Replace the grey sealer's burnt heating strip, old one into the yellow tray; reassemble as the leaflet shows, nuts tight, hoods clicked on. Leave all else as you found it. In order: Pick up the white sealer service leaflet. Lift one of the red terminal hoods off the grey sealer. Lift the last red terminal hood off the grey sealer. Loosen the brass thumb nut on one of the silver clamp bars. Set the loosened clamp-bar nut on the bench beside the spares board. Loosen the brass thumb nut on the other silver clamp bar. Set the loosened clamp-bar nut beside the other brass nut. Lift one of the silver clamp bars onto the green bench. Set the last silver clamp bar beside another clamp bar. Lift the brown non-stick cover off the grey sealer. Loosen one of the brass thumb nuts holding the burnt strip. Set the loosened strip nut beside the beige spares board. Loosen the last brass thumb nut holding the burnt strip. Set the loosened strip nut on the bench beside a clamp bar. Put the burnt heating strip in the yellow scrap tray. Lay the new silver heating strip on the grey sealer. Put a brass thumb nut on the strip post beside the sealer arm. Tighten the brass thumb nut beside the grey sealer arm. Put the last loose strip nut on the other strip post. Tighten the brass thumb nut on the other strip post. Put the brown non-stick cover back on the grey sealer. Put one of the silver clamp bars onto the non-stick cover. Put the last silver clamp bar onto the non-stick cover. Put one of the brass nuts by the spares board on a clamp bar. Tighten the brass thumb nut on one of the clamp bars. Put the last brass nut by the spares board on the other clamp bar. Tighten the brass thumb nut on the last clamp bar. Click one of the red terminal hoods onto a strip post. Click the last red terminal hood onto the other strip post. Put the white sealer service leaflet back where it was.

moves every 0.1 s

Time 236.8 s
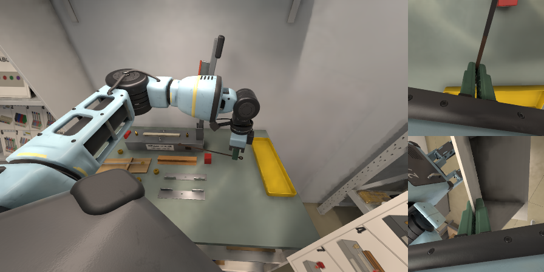C539 R599551233453587484582550528003e623521167 L528598340500600500530500595005e452533340 E537539

hold
hold
hold
L507502493500505500500
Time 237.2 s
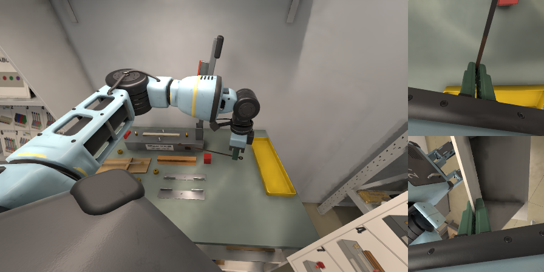C539 R599552233453587484582550528003e623521167 L528598340500600500530500595005e452533341 E537539

L515503486500510500500
L520505483500517500500
L522506484500522500500
L522508486501525500500
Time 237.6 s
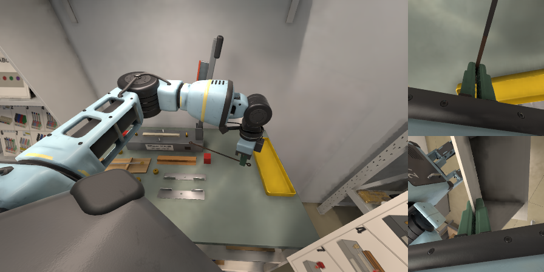C539 R599552233453587484582550528003e623521167 L536600334499600499552501586005e460535340 E537539

L522508487501525499500e522503495
L524508488500525499500e525503493
L524508489500525500500
L525509490500526500500
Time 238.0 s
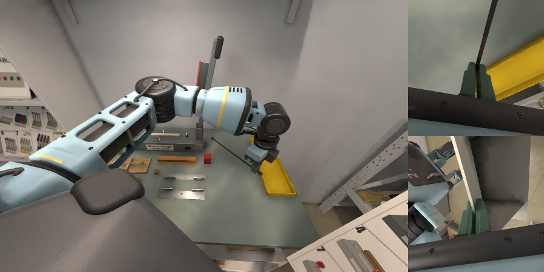C539 R599552233453587484582550528003e623521167 L547603329500600499580501560005e471537337 E537539

L524511491500525499500
L525508492501525499500
L525508493501525499500
L526508495501525499500e524506488
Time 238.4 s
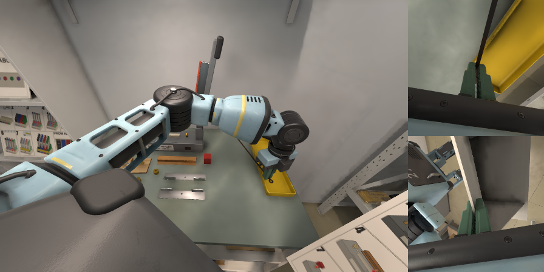C539 R599552233453587484582550528003e623521167 L558608325500600500597500525005e482542332 E537539

L526509498500524500500e524506486
L524507500500519500500e524506485
L520504501500512499500
L511502501501506499500
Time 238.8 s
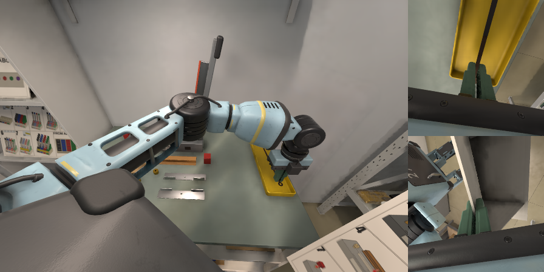C539 R599552233453587484582550528003e623521167 L568610325500600499600500497005e491544326 E537539

hold
L500500500
hold
L500501501
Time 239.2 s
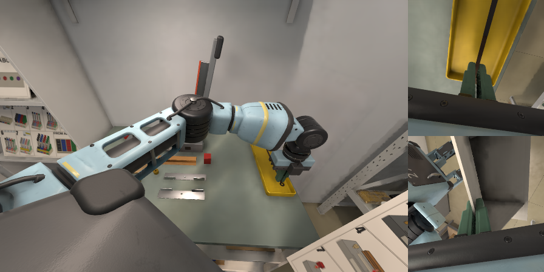C539 R599552233453587484582550528003e623521167 L569611325500600500600500496005e492544326 E537539

L500506504
L499512507500501500500
L499516506
L500515503500500500500
